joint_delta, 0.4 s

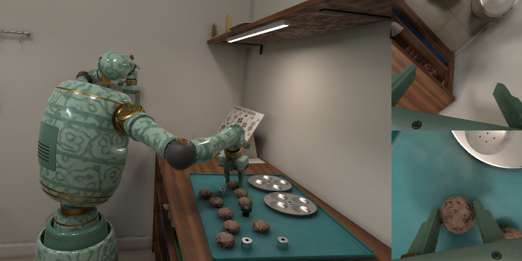R joints 141 107 -122 114 -128 97 -30, 414 -518 30, 25 4 -97, 18 -98 0, 46. L joints 144 57 -99 114 164 -128 104, 445 262 241, 0 0 -100, 0 100 0, 110. Torso joints 183. Base. Camera -511 -1144 450, 72 67 -19, 69 -72 6

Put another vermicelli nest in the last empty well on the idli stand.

R492482554514502554499496 L500500500500500500500500 B500500500
